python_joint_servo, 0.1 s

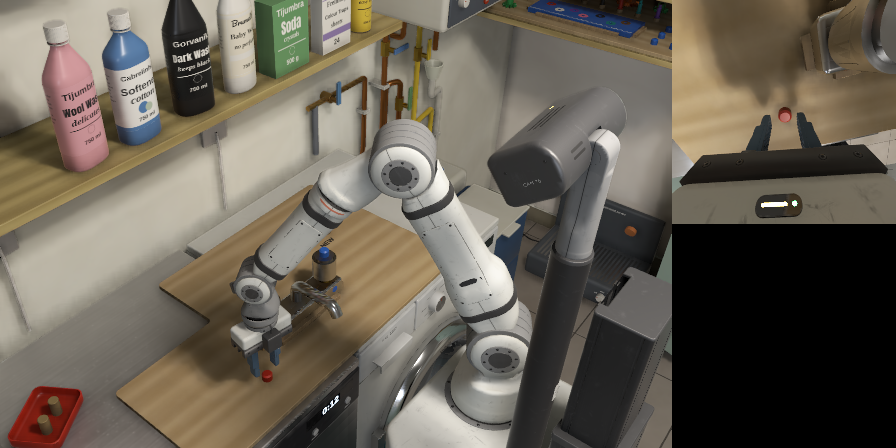R joints -31 23 121 0 36 42, 434 227 53, 0 0 -100, -18 -98 0, 36. Torso joints 480. Base. Camera -306 886 1147, 51 -61 -61, -77 -64 0
arm.servo_j([-0.548, 0.401, 2.116, -0.004, 0.628, 0.730])
arm.gripper.move(0.036)
torso.move(0.480)
base.move(0.000, 0.000, 0.000)

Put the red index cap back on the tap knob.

arm.servo_j([-0.548, 0.397, 2.122, -0.003, 0.619, 0.737])
